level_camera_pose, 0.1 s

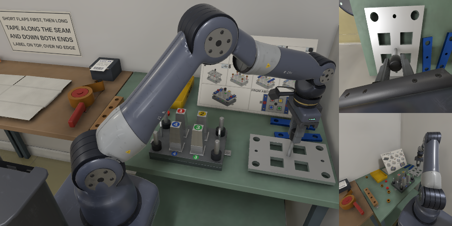R 349 568 608, -1 100 -1, 1 1 100, 27. Base. Camera 681, -3 61 80, 100 5 0
R587642402499600499501501600027 B500500500

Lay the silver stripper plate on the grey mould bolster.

R586631403500600500501500600000
